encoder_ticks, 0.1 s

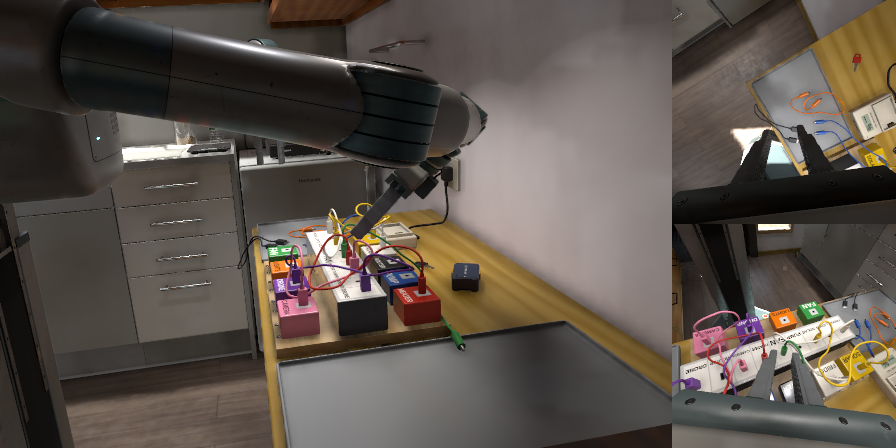R joints 76 15 -87 75 119 -86 -94, 530 41 135, -58 34 -74, 50 86 0, 25. L joints 97 89 -96 127 -89 91 -73, 398 491 213, -1 0 -100, 94 -35 -1, 46. Torso joints 711. Base. Camera 334 -862 400, 16 95 -26, 98 -18 -6
2908,2223,1055,2896,3407,1064,983,25,3155,3064,955,3491,1032,3085,1215,46,711,0,0,2048

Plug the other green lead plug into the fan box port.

2984,2223,1046,2904,3427,1022,1068,25,3155,3065,955,3491,1032,3085,1215,45,711,0,0,2048
